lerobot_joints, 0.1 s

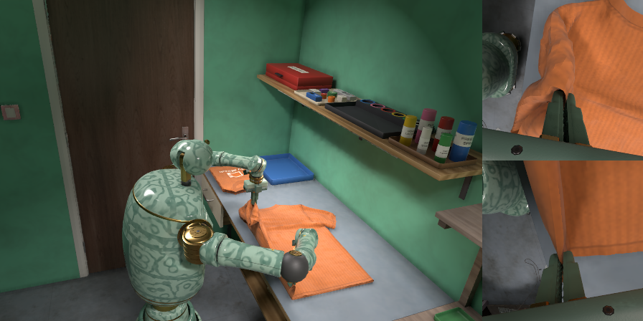R joints 105 44 -110 101 -110 95 -65, 466 -227 69, -19 -1 -98, 98 1 -19, 4. L joints 92 52 -77 105 128 -121 4, 495 264 151, -1 0 -100, 100 1 -1, 2. Torso joints 271. Base. Camera -153 -1194 1107, 33 85 -42, 94 -34 5
{"right_j1.pos": 104.9, "right_j2.pos": 43.7, "right_j3.pos": -110.2, "right_j4.pos": 100.7, "right_j5.pos": -109.6, "right_j6.pos": 95.2, "right_j7.pos": -65.3, "right_grip.pos": 4, "left_j1.pos": 91.5, "left_j2.pos": 52.3, "left_j3.pos": -76.6, "left_j4.pos": 105.0, "left_j5.pos": 128.2, "left_j6.pos": -120.9, "left_j7.pos": 4.0, "left_grip.pos": 2, "t1.pos": 271.3, "forward.pos": 0.0, "left.pos": 0.0, "turn_left.pos": 0.0}

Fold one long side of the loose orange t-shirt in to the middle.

{"right_j1.pos": 104.2, "right_j2.pos": 41.5, "right_j3.pos": -110.4, "right_j4.pos": 95.5, "right_j5.pos": -107.6, "right_j6.pos": 96.5, "right_j7.pos": -69.4, "right_grip.pos": 6, "left_j1.pos": 90.2, "left_j2.pos": 48.3, "left_j3.pos": -75.7, "left_j4.pos": 97.2, "left_j5.pos": 125.2, "left_j6.pos": -120.4, "left_j7.pos": -0.5, "left_grip.pos": 0, "t1.pos": 271.3, "forward.pos": 0.1, "left.pos": 0.0, "turn_left.pos": 0.0}
